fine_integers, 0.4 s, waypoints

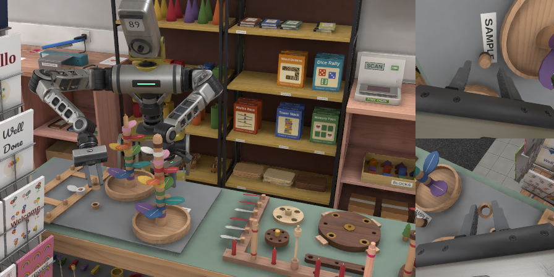R 635 -118 994, 68 27 -69, 37 -93 1, 26. L 577 116 942, 0 0 -100, 79 -62 0, 50. Base. Camera 2018 259 1800, -91 0 -42, 0 100 0
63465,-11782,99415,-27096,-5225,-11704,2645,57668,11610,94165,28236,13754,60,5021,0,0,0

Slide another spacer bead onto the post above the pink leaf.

53133,-10865,112494,-24844,-9304,-10747,2,57671,11600,94167,28239,13756,75,5021,-11,0,0
